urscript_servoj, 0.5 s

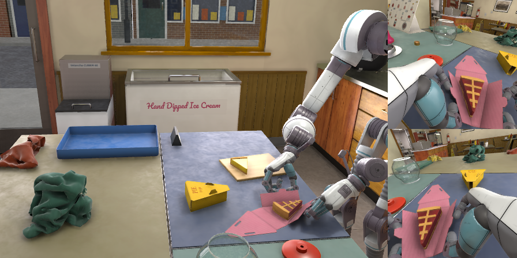R joints 34 16 -42 96 2 -55 82, 716 75 24, 23 58 -79, 94 -35 1, 21, tips 24 30 133, 25 87 135, 9 54 93. L joints 29 42 -36 103 19 -44 85, 708 201 23, 28 -55 -79, -90 -44 -1, 20, tips 24 -30 133, 26 -87 136, 9 -54 93. Torso joints 540. Base. Camera 1598 901 722, -48 -80 -36, -86 50 3
servoj([0.6009, 0.2708, -0.7325, 1.6839, 0.0381, -0.9640, 1.4347]) # right
rq_move(211) # right
set_thumb([0.024, 0.030, 0.133]) # right
set_index([0.025, 0.087, 0.135]) # right
set_middle([0.009, 0.054, 0.093]) # right
servoj([0.5137, 0.7386, -0.6260, 1.7910, 0.3232, -0.7617, 1.4777]) # left
rq_move(212) # left
set_thumb([0.024, -0.030, 0.133]) # left
set_index([0.026, -0.087, 0.136]) # left
set_middle([0.009, -0.054, 0.093]) # left
set_torso([0.540])
set_base([0.000, 0.000, 0.0000])

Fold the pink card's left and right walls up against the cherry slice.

servoj([0.6062, 0.2625, -0.7328, 1.6848, 0.0353, -0.9758, 1.4339]) # right
rq_move(210) # right
set_thumb([0.024, 0.029, 0.134]) # right
set_index([0.025, 0.087, 0.136]) # right
set_middle([0.008, 0.054, 0.093]) # right
servoj([0.5203, 0.7326, -0.6257, 1.7985, 0.3219, -0.7782, 1.4781]) # left
rq_move(211) # left
set_thumb([0.025, -0.030, 0.134]) # left
set_middle([0.009, -0.054, 0.092]) # left
set_base([0.000, 0.000, 0.0002])
